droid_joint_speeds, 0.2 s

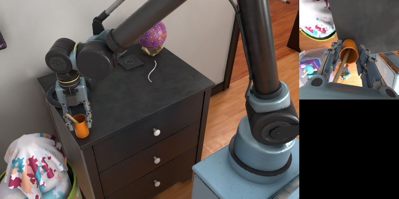R joints -50 19 130 -1 90 73, 644 461 64, 0 0 -100, -38 -92 0, 45. Camera -69 636 740, 64 -41 -65, -55 -83 -2

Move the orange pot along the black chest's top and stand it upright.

[0.04, -0.09, -0.11, 0.00, 0.00, 0.09, 0.67]
